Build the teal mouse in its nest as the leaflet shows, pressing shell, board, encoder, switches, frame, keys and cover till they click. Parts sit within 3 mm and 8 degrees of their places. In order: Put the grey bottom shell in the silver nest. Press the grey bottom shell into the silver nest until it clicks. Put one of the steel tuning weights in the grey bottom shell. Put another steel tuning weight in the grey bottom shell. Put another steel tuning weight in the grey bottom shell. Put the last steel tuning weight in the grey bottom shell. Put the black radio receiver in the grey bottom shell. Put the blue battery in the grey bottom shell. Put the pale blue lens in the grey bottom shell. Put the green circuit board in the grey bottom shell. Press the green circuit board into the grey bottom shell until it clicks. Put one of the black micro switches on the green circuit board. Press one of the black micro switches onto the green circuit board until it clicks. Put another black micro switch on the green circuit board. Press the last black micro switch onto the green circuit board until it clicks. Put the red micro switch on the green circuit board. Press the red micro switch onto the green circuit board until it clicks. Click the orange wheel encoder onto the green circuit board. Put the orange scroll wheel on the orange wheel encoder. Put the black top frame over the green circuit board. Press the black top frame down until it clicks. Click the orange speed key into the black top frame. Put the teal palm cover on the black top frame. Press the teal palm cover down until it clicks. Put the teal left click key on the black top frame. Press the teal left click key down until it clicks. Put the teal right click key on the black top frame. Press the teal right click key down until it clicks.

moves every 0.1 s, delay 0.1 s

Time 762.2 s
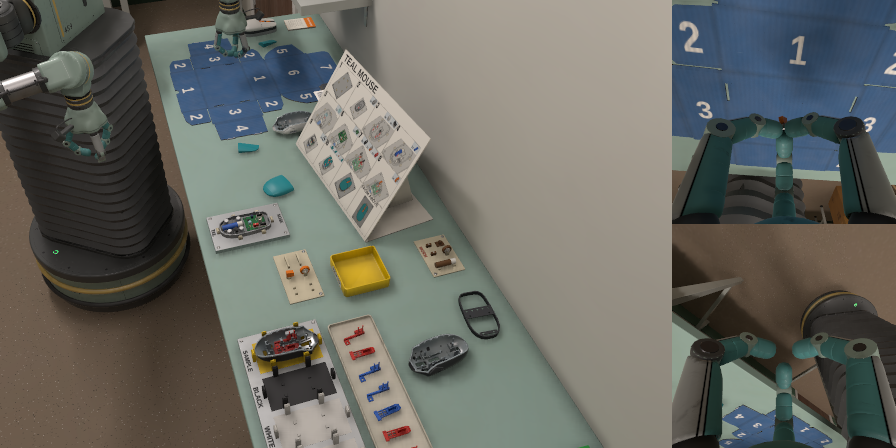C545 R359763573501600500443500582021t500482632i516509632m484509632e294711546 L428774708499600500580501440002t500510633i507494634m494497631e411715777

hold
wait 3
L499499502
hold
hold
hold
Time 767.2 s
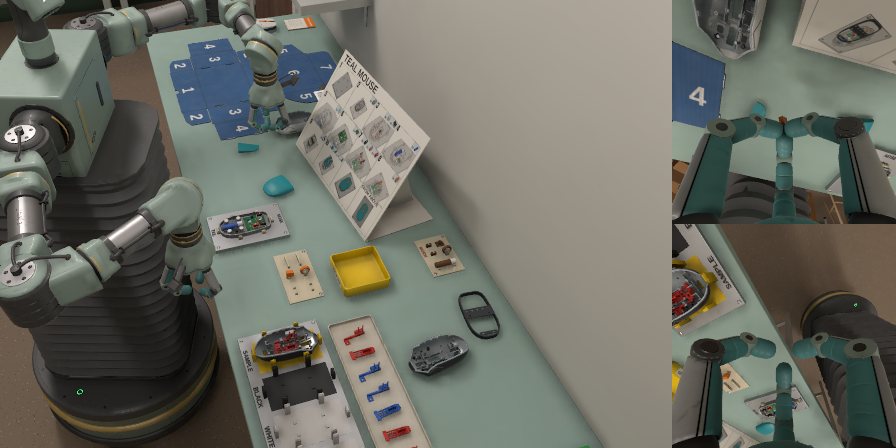C545 R435763467500600500421500561021t500482632i516509632m484509632e381711422 L460774616500600500593501464002t500510633i507494634m494497631e424715676

L490499487495500504500
L485499480492500507500
L479499471489501510500
L475499465486501512500
L472499460484501514500
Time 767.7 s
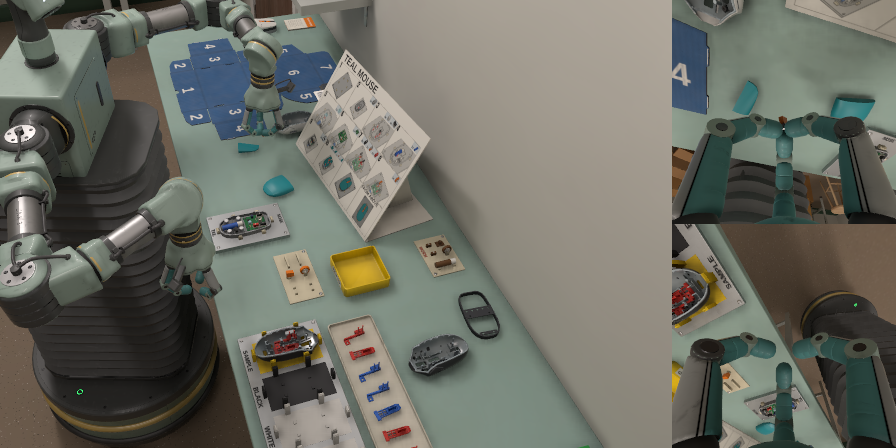C545 R435763467500600500421500561021t500482632i516509632m484509632e381711422 L455774608491599491593505463002t500510633i507494634m494497631e425717675

L470500458483501515500
L470500457483501515500
L470501457483500515500
L470506458484500515500
L471513459484500515500
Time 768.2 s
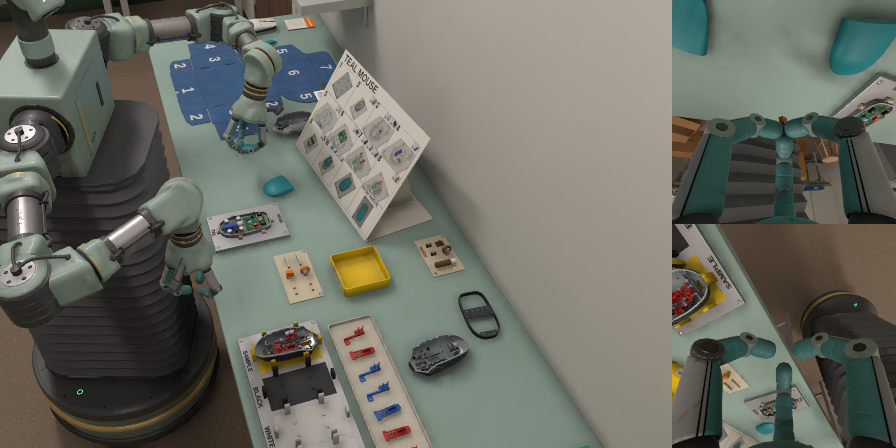C545 R435763467500600500421500561021t500482632i516509632m484509632e381711422 L441775589469589467590517460002t500510633i507494634m494497631e427730670

L473522463486501514500
L477529468488501512500
L482532476491500509500
L488532484494500506500
L492525492496500503500
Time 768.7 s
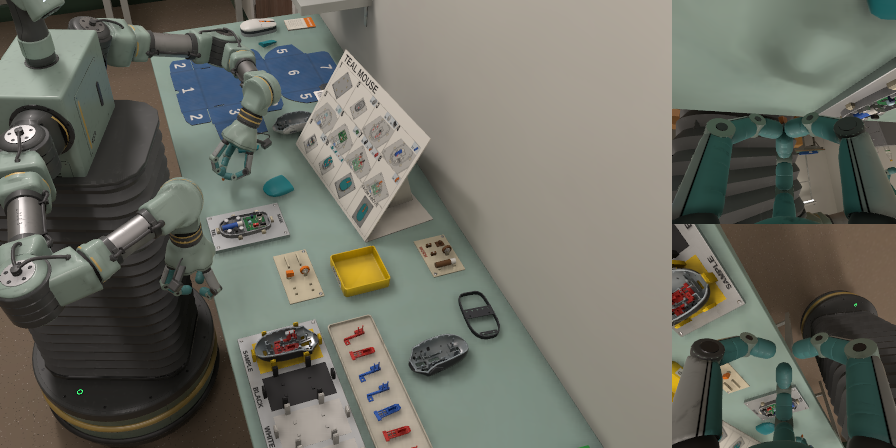C545 R435763467500600500421500561021t500482632i516509632m484509632e381711422 L432786576455577455586525456002t500510633i507494634m494497631e426745664

L496517497
L498509500
hold
hold
hold
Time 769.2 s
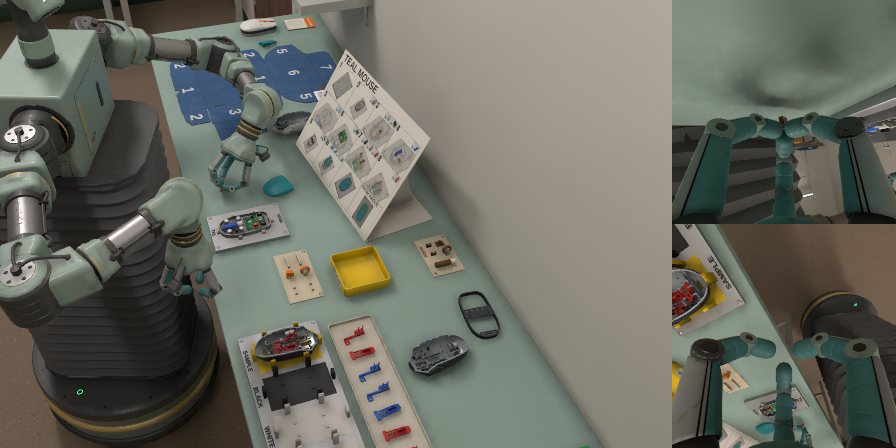C545 R435763467500600500421500561021t500482632i516509632m484509632e381711422 L432791574454575453586525455002t500510633i507494634m494497631e425748664

hold
L499499501498500498500
L498501502495500495500
L498503502494500494500
L498504502
L499504501
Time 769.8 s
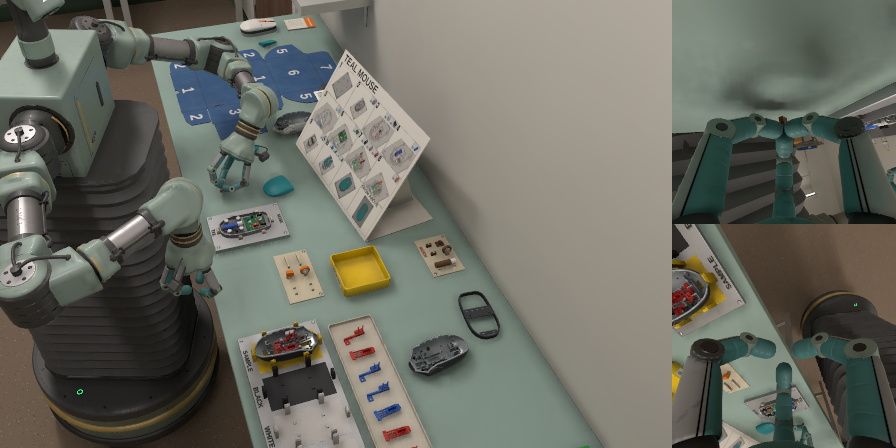C545 R435763467500600500421500561021t500482632i516509632m484509632e381711422 L431791575457575450587519454002t500510633i507494634m494497631e423749665

L499505501
L499504501
L499503501
L499502501
hold
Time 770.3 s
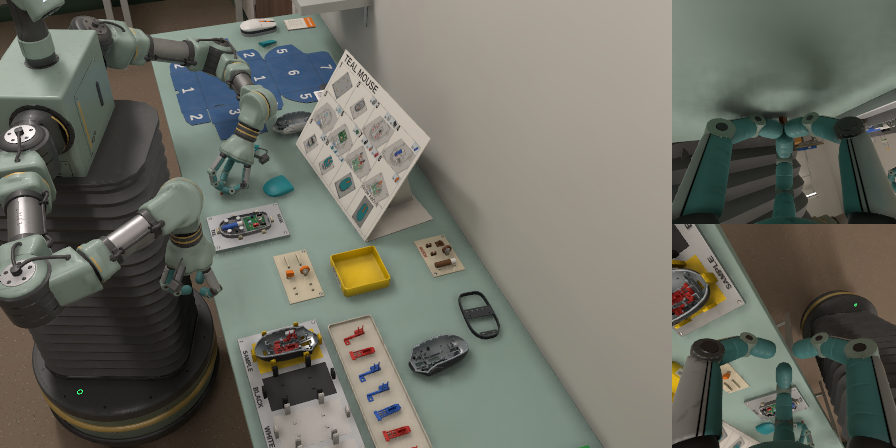C545 R435763467500600500421500561021t500482632i516509632m484509632e381711422 L431794575458575449587517454002t500510633i507494634m494497631e421750666

L499501501
hold
hold
L499499501
hold
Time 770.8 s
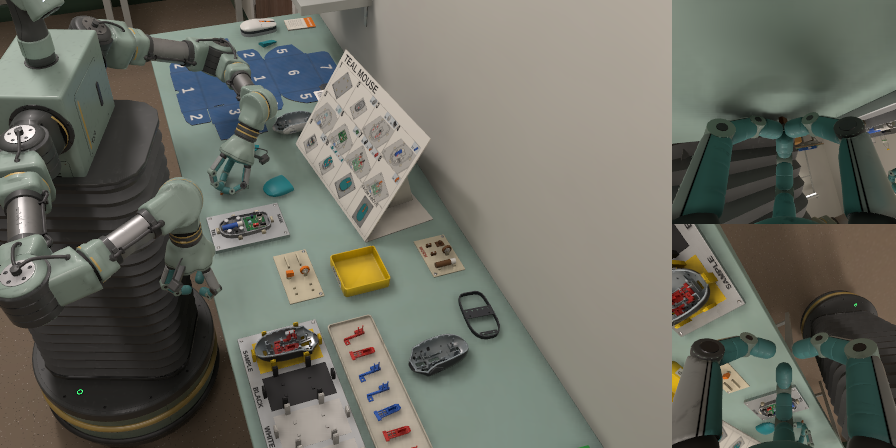C545 R435763467500600500421500561021t500482632i516509632m484509632e381711422 L431794575458575449587518454001t500510633i507494634m494497631e422750666

hold
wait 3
L498499500503500496500
L498499499506500493500
L498499499506500494500
L498500500
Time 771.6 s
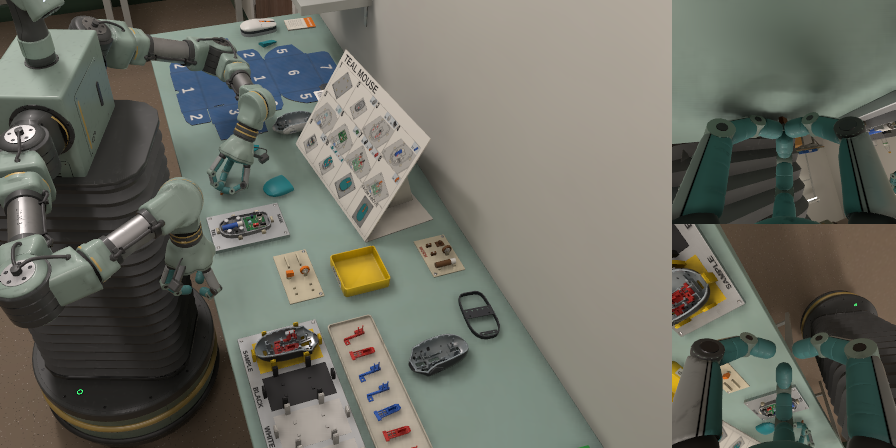C545 R435763467500600500421500561021t500482632i516509632m484509632e381711422 L431794575461579452588515455001t500510633i507493634m494497631e423749666

hold
hold
hold
Lt500498499i499504498m501500499
Lt500499500i499500500m501500500
Lt500502500i501499500m499499500
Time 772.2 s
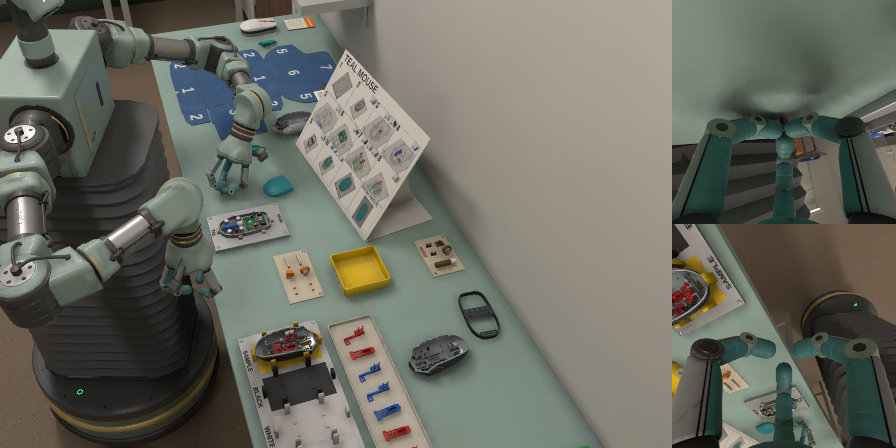C545 R435763467500600500421500561021t500482632i516509632m484509632e381711422 L431794575463581454588515455002t500510633i507493634m494497631e423749665

Lt500503500i503498500m497498500
Lt500505500i504498500m496498500
L499499500t500503500
Li504498501
hold
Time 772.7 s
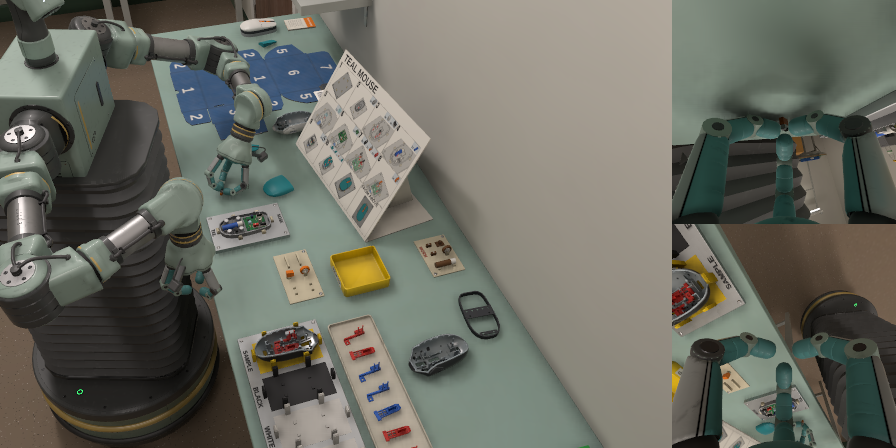C545 R435763467500600500421500561021t500482632i516509632m484509632e381711422 L431794574463581454588515455010t500514633i509491633m490495631e423749665

L499497501i504499501
L499494501i504499501
L499487501500500499500
L499477501m499499500
L499471501501503498500i500501500m499499501
L498470501503508497500i499502499
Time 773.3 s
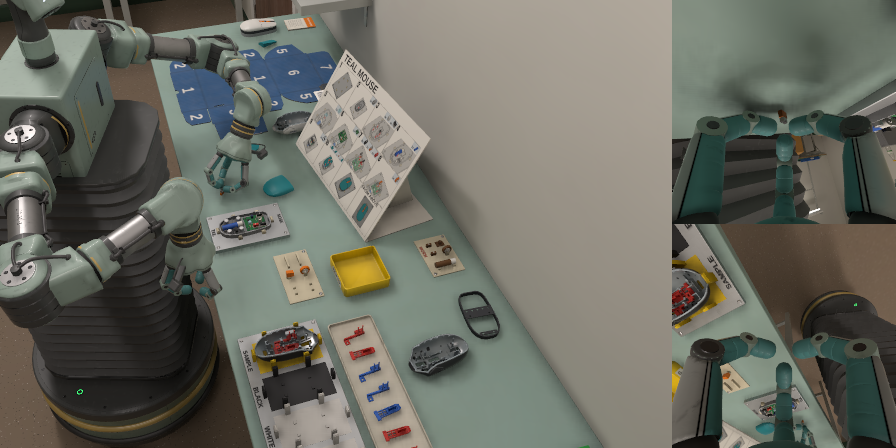C545 R435763467500600500421500561021t500482632i516509632m484509632e381711422 L431790575463581454588515455013t500514633i513490634m489494631e424746666

L497475501506516494500m499499501
L496483501509523490500
L495490501511530486500
L495494502512535482500
L494497502511538480500
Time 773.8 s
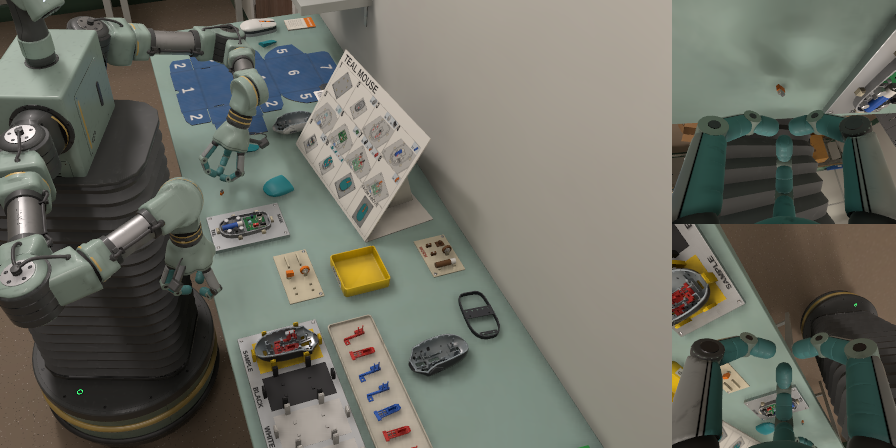C545 R435763467500600500421500561021t500482632i516509632m484509632e381711422 L430782575463588470577511437012t500515633i512492633m488494632e431736660

L494498503510539478500
L493498504507539477500
L493498504505538478500
L493498504503534480500
L494499503501528484500
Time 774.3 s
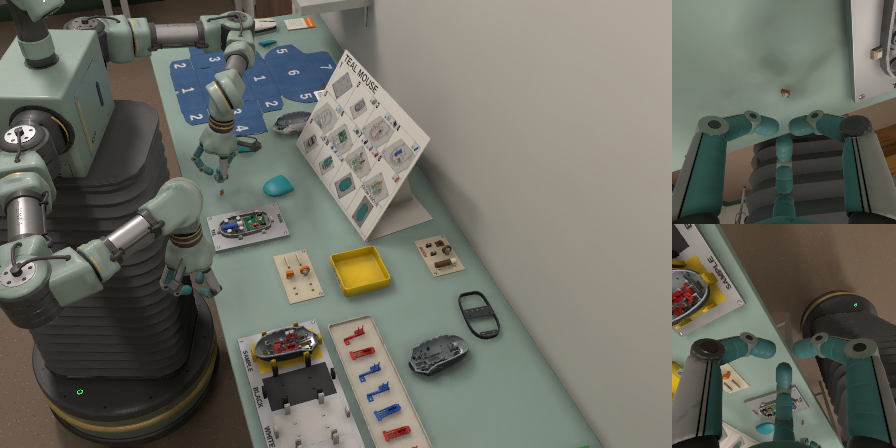C545 R435763467500600500421500561021t500482632i516509632m484509632e381711422 L429782577486599498531503405012t500515633i512492633m488493632e440719647

L496499503500520488500
L497500502499512493500
L498502501499506496500
L498505501
L499505501
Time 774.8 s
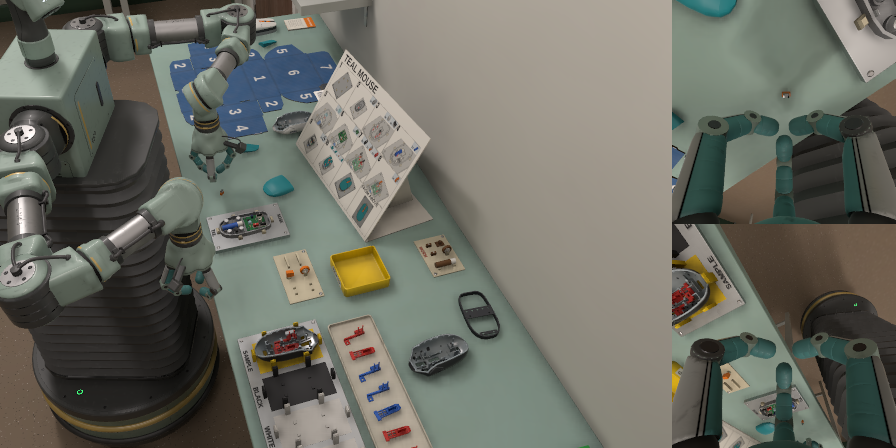C545 R435763467500600500421500561021t500482632i516509632m484509632e381711422 L428782578500600500508500400012t500515633i512492633m488493632e441716646

L499503501
L499501501
hold
hold
hold
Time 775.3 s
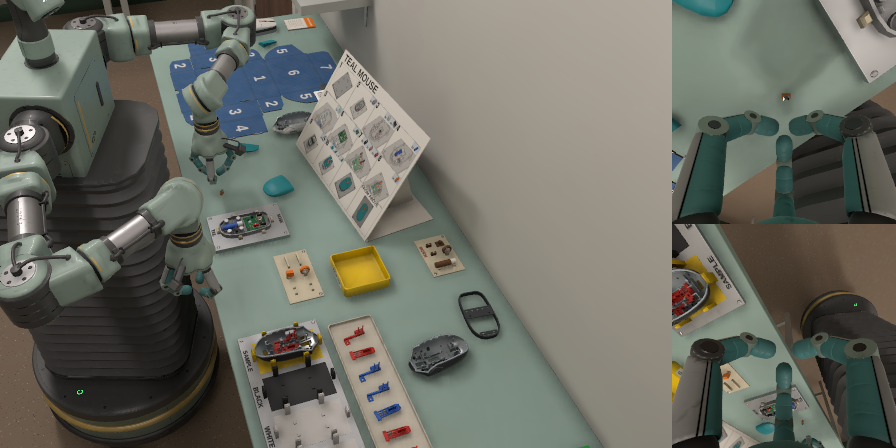C545 R435763467500600500421500561021t500482632i516509632m484509632e381711422 L428784578500600500508500400012t500515633i512492633m488493632e441717646

L501500500t500503500i503499500m497498501
L502502498500499500500
L505506496t500502500m498498500
L506511495500498500500
L505516496
L503519498
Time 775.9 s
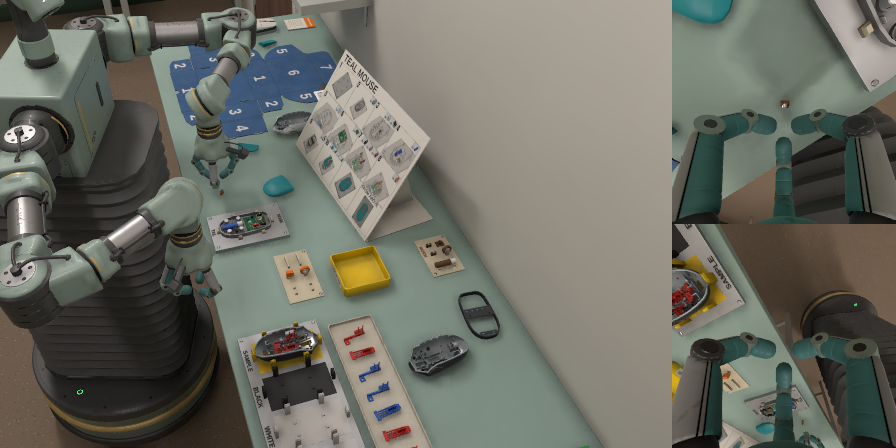C545 R435763467500600500421500561021t500482632i516509632m484509632e381711422 L430787576500600500510500400018t500517633i515491633m486491633e441719645

L500519500
L499517501
L499513500
L499508500
hold
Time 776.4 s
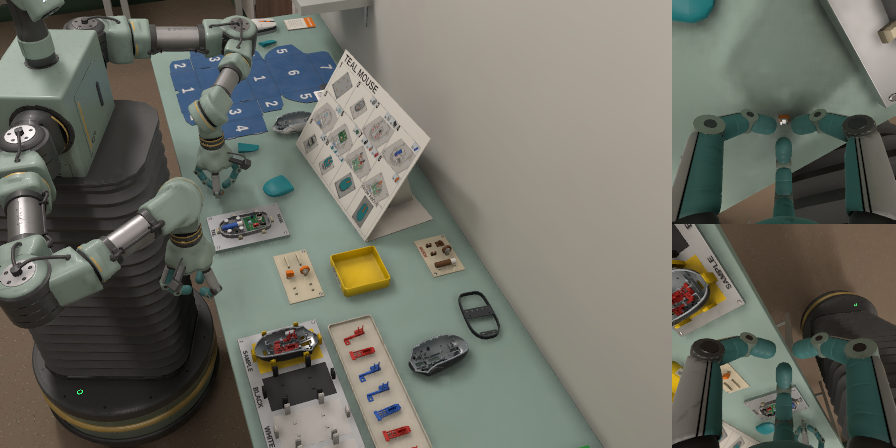C545 R435763467500600500421500561021t500482632i516509632m484509632e381711422 L430794576500600500510500400018t500517633i515491633m486491632e441724644

L499501501
hold
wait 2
Lt500494499i495503499m504503500
hold
Lt500495500i495503500m504503500
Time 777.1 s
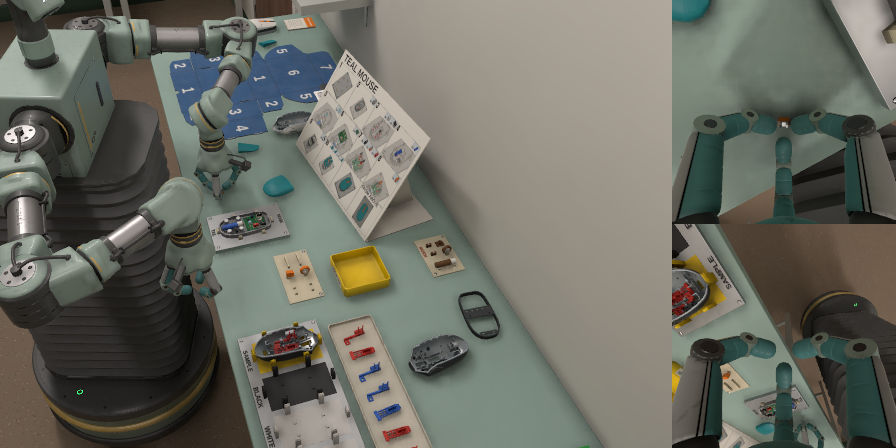C545 R435763467500600500421500561021t500482632i516509632m484509632e381711422 L430795576500600500510500400013t500514632i513492633m487492633e441724644

Lt500499500i498501499m502501499
Lt500498498i497502497m503502497
Li497503497m502501498
L499497501t500497498m503502499
L499493501i497504498
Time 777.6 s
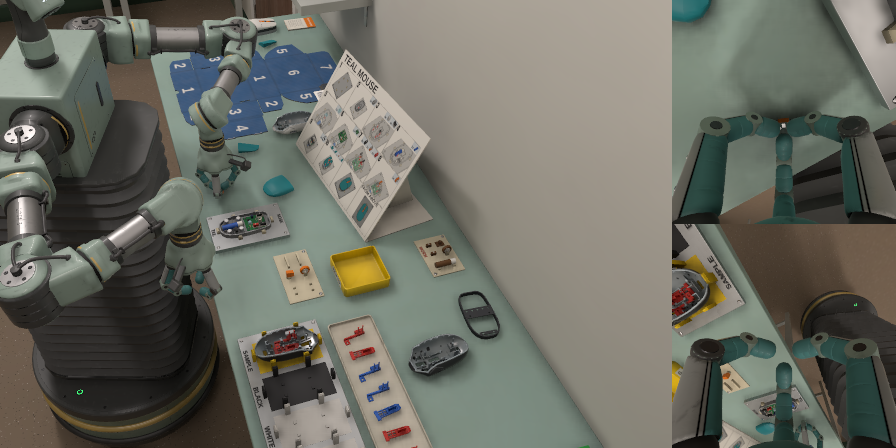C545 R435763467500600500421500561021t500482632i516509632m484509632e381711422 L430795576500600500510500400007t500512632i510493632m491495631e441724644

L500485500500501500500
L503475497500503500500
L509469491500510500500
L519468481500519500500
L531474469501532500500
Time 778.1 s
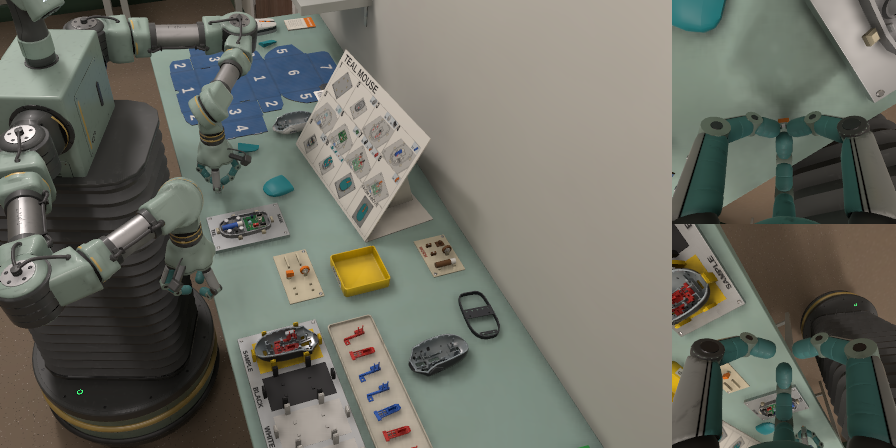C545 R435763467500600500421500561021t500482632i516509632m484509632e381711422 L432787574500600500504500400006t500512632i510493633m493496631e442717642

L544482458501544500500
L550490452500551500500
L551495451499551500500
L544499458499545499500
L533502468499535499500i498505498
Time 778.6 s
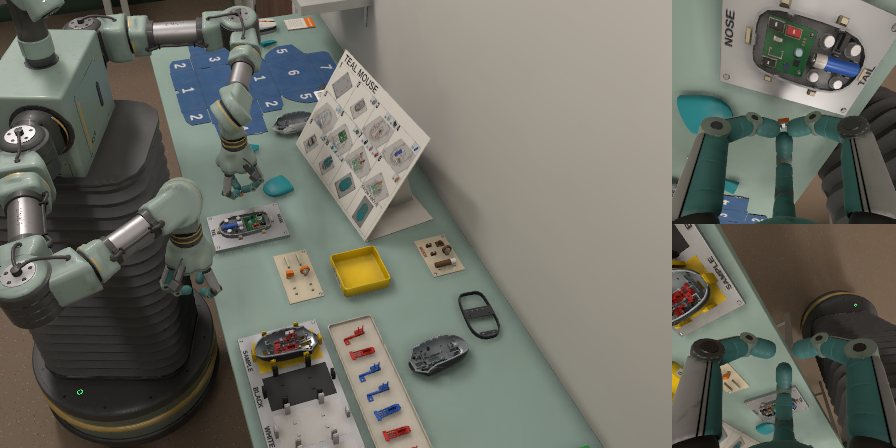C545 R435763467500600500421500561021t500482632i516509632m484509632e381711422 L448782558499600501451500413006t500512632i510493633m493496631e445708627

L521506480500523499500
L511509490500513499500
L504508497e501512492
L500505500e500509499
hold
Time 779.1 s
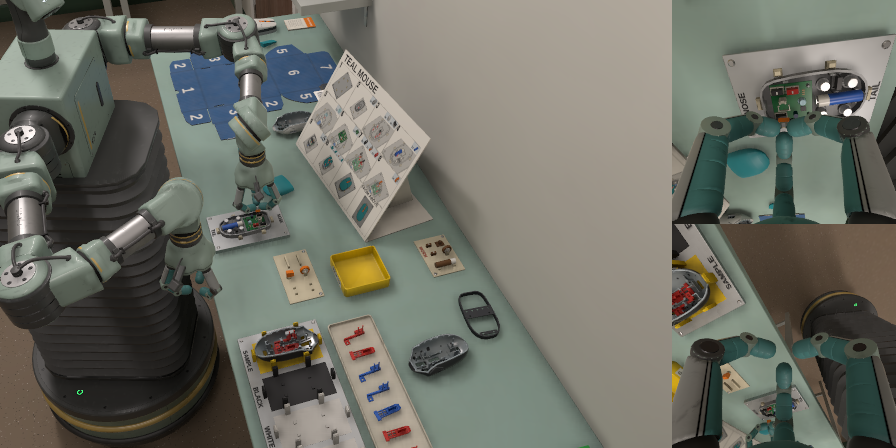C545 R435763467500600500421500561021t500482632i516509632m484509632e381711422 L458784549500600501425501434006t500512632i511493633m493496631e445708616

L499500501
hold
hold
hold
L498501500500497500500
